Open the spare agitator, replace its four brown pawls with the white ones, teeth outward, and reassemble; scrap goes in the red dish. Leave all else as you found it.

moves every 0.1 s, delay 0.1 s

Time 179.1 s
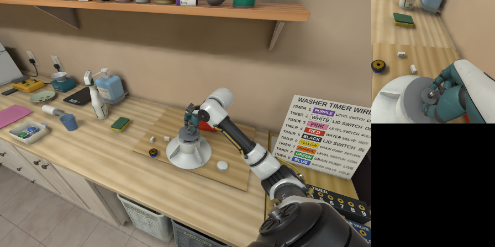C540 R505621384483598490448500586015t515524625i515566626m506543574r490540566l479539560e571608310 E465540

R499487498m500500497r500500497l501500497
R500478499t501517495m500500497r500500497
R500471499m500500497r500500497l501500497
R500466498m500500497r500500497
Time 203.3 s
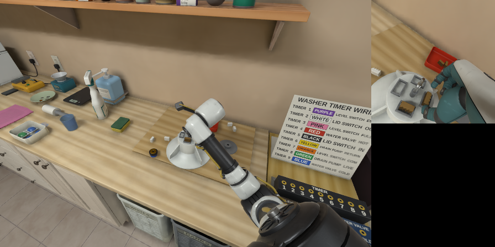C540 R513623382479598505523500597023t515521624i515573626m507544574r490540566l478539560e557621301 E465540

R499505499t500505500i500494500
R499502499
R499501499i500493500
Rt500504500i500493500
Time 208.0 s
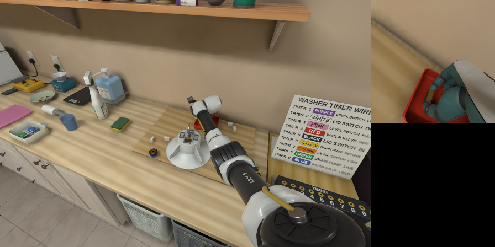C540 R524649434480598505524500597012t515527624i516563626m507545563r490542556l478542551e534600326 E465540

Rt501506499i501494499
R500497498t500499500i500499500
Rt500498500i500502500
Rt500496500i500504500
Rt500494500i500509500m500500502r500499502l500499501
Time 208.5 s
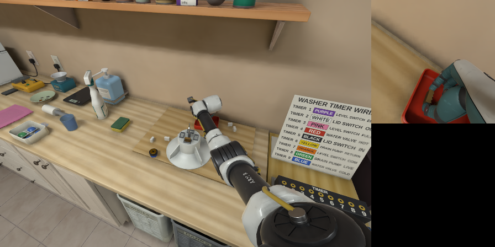C540 R524649434480598505524500597015t515525624i516565626m507545563r490542556l478542551e534600326 E465540

Rt500496500m500499506r500497503l501497503
Rt500499500i500504499m499498508r500499506l501498505
Rt500501500m499499507r500499504l500499503
R499493498m500500505r500500503l500500502
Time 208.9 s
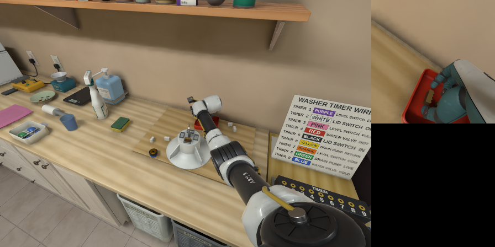C540 R524649434480598505524500597022t515521624i516572625m506543570r490540561l479539555e534600326 E465540

R499485498m500500502r500500502l500501503
R498476494500498500500t500499500m500500501r500500502
R495469486500495498500m500500501r500500502l501500502
R491467477499488495500r500500502
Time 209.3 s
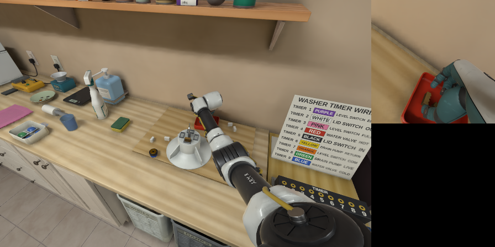C540 R523643432480598504522500598022t515521624i516572625m506543573r490540564l478540558e535601326 E465540

R487467469499480491500r500500502l500500501
R485469464499474489500l500500501
R484472463500472488500
R484473463501471488500
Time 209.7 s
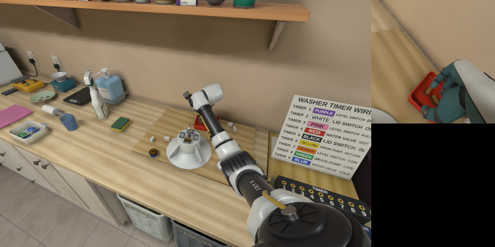C540 R518631420493600500493499600023t515520624i516572625m506543574r490540566l478539559e542606322 E465540

R484474462502471488500
R485474462504471488500
R484474461505471489500
R484473460506471489500
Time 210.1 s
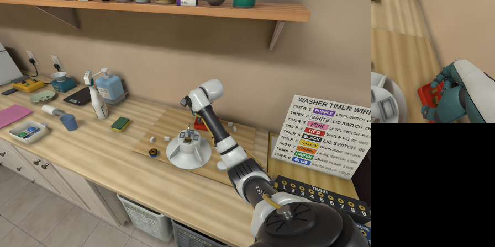C540 R512619403511599508450499586023t515520624i516572625m506543574r490540566l479539559e549611317 E465540

R485474461507471490500
R486474461508471491500
R486475460508472492500
R486483460509472492500
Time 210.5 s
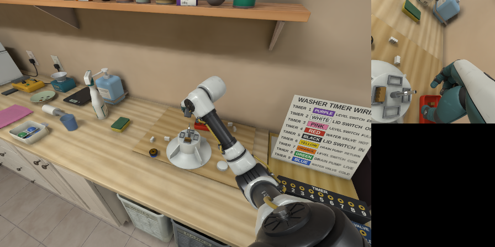C540 R507609388518595525420499560023t515520624i516572625m506543574r490540566l479539559e555612314 E465540

R487495462510473494500
R489511468509476496500
R492525478507480497500
R495531488505486498500
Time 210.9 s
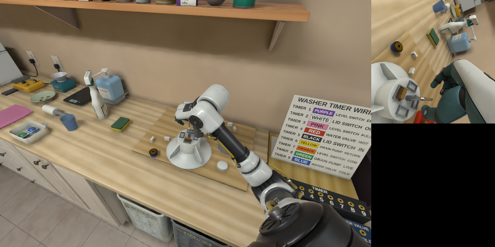C540 R503610377514590542405500532023t515520624i516572625m506543574r490540566l479539559e564613309 E465540

R498525495502493499500
R498515498501497500500
R498506499
hold
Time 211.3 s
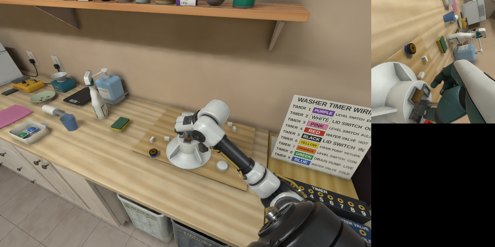C540 R502620375511588546403500522023t515520624i516572625m506543574r490540566l479539559e570615302 E465540

hold
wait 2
R499499500
R498499501
hold
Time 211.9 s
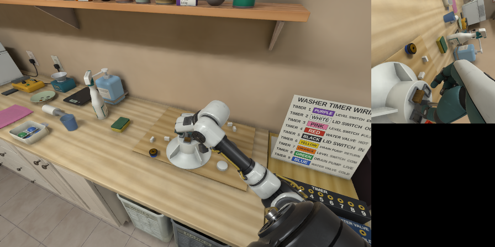C540 R503620375511588546403500522023t515520624i516572625m506543574r490540566l479539559e570615302 E465540

hold
hold
R500503498
R501508498500499500500
R501511498
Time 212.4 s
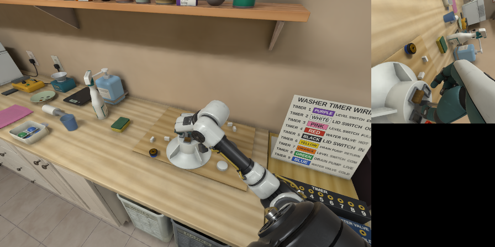C540 R502621375511588546403500522023t515520624i516572625m506543574r490540566l479539559e570616301 E465540

R500510499
R499508499
R499505499t500505500i499497500
R498503499
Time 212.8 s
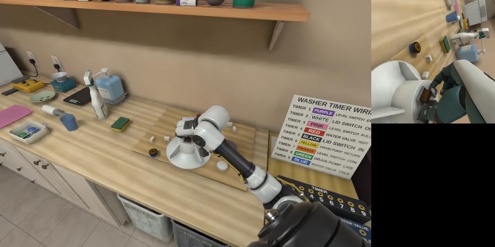C540 R503625375510588546402500522023t515520624i516572625m506543574r490540566l479539559e571616299 E465540

Ri500497500
Rt500504500i500496500
R499499500
Rt500504500i500496500
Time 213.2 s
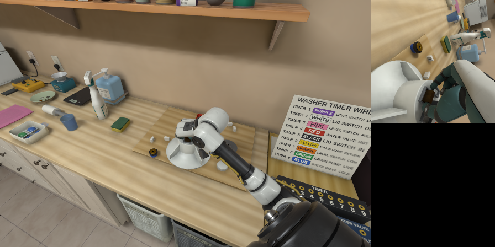C540 R503626375510588546402500522015t515526624i515569625m506543574r490540566l479539559e570617298 E465540

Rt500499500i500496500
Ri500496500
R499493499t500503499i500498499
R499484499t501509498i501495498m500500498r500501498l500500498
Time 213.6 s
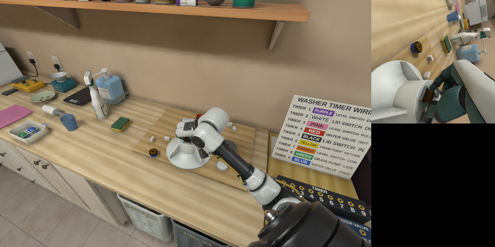C540 R503626375510588546402500522013t515526624i515565625m506543574r490540566l479539559e570617298 E465540

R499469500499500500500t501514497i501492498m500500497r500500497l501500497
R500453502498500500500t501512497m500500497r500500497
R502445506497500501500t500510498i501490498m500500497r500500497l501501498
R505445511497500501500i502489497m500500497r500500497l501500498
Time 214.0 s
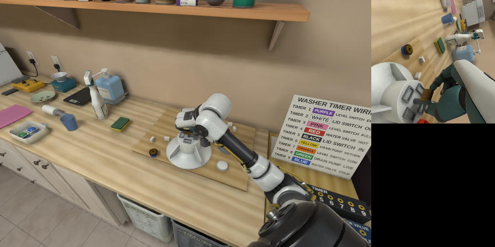C540 R503612376510589545402500521010t516530624i515566625m507544571r490540563l479539557e572611305 E465540

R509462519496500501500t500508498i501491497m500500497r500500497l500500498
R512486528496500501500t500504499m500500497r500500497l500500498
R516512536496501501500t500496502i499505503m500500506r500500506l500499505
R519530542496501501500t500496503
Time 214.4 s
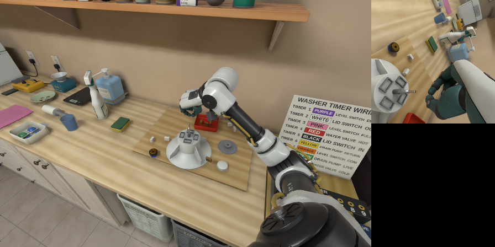C540 R508601385509592539402500522000t516540622i517554622m507544568r490540560l479540554e574599316 E465540

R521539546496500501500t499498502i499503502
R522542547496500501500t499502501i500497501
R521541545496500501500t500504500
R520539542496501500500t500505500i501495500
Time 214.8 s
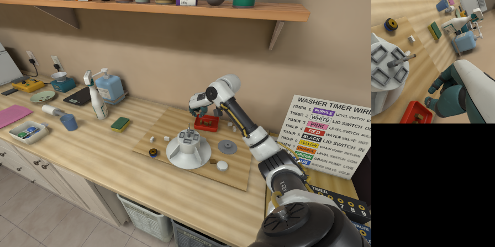C540 R516617404507594533402500522000t515537624i516558626m507544574r490540566l479539560e569600318 E465540

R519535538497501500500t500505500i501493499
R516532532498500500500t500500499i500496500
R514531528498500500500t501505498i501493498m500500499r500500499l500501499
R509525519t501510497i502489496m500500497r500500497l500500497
